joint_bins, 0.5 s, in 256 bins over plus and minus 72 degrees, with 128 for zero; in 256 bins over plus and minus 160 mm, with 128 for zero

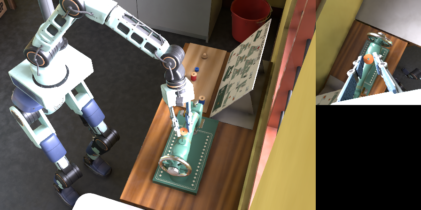R joints -20 30 -6 85 -14 50 52, 637 101 289, 31 -17 -93, -48 -88 -1, 31. Torso joints 359. Base. Camera 1134 -585 1547, -40 45 -80, 76 65 -2

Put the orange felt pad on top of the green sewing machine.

128 130 128 129 127 126 128 38 128 128 128 128
